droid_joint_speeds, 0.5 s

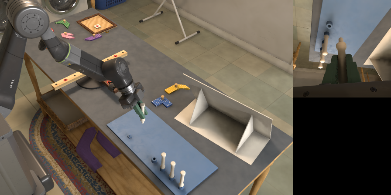R joints 98 43 94 -47 36 96, -158 -538 232, -46 -20 -86, 40 -92 0, 13. Torso joints 541. Camera -813 -10 1128, 56 -46 -69, -64 -77 0

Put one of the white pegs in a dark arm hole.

[-0.44, -0.06, 0.10, -0.02, -0.01, 0.07, 1.00, 0.000]
